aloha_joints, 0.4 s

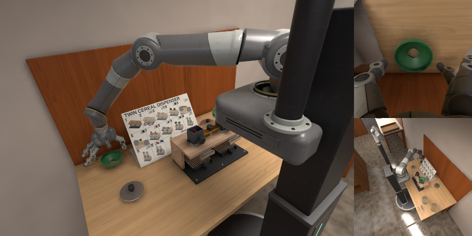R joints -43 81 -5 53 -18 44 -50, 645 451 74, 21 -2 -98, 7 100 0, 127, tips 0 -77 176, 30 122 159, 0 74 178, -30 125 157. Torso joints 921. Base. Camera -226 524 678, 76 -44 -48, -54 -84 -8
[-0.755, 1.412, -0.089, 0.931, -0.310, 0.770, -0.870, 0.84, 0.000, -0.077, 0.176, 0.030, 0.122, 0.159, 0.000, 0.074, 0.178, -0.030, 0.125, 0.157, 0.921, 0.000, 0.000, 0.000]

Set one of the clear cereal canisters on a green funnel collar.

[-0.751, 1.416, -0.084, 0.931, -0.311, 0.757, -0.877, 0.84, 0.000, -0.076, 0.176, 0.030, 0.125, 0.156, 0.000, 0.075, 0.178, -0.030, 0.125, 0.157, 0.921, 0.000, 0.000, 0.000]
